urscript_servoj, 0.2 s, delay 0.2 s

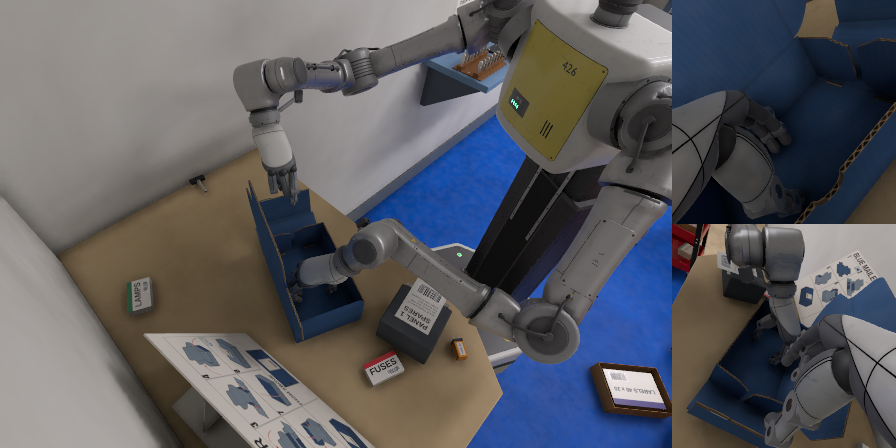R joints 59 25 -31 82 81 -90 -42, 687 -43 187, 1 0 -100, -8 100 0, 39, tips 13 16 131, 20 94 134, 4 47 100, -11 41 87. L joints 33 33 -47 102 22 -68 46, 663 131 19, 1 -6 -100, -97 23 -2, 54, tips 13 -16 134, 25 -86 135, 6 -85 135, -12 -86 131. Torso joints 763. Base. Camera 776 581 814, -21 -60 -77, -96 28 4
servoj([1.0305, 0.4368, -0.5442, 1.4355, 1.4135, -1.5669, -0.7272]) # right
rq_move(160) # right
set_thumb([0.013, 0.016, 0.131]) # right
set_index([0.020, 0.094, 0.134]) # right
set_middle([0.004, 0.047, 0.100]) # right
set_ring([-0.011, 0.041, 0.087]) # right
servoj([0.5800, 0.5763, -0.8158, 1.7774, 0.3926, -1.1840, 0.8097]) # left
rq_move(123) # left
set_thumb([0.013, -0.016, 0.134]) # left
set_index([0.025, -0.086, 0.135]) # left
set_middle([0.006, -0.085, 0.135]) # left
set_ring([-0.012, -0.086, 0.131]) # left
set_torso([0.763])
set_base([0.000, 0.000, 0.0000])

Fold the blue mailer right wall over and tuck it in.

servoj([1.0337, 0.4349, -0.5446, 1.4277, 1.4146, -1.5675, -0.7303]) # right
rq_move(3) # right
set_thumb([0.009, -0.010, 0.133]) # right
set_index([0.025, 0.111, 0.135]) # right
set_middle([0.007, 0.112, 0.135]) # right
set_ring([-0.012, 0.111, 0.132]) # right
servoj([0.5630, 0.5704, -0.8217, 1.7612, 0.3705, -1.1580, 0.8131]) # left
rq_move(125) # left
set_thumb([0.013, -0.017, 0.134]) # left
set_index([0.025, -0.085, 0.135]) # left
set_middle([0.006, -0.086, 0.136]) # left
set_base([0.000, 0.000, 0.0001])
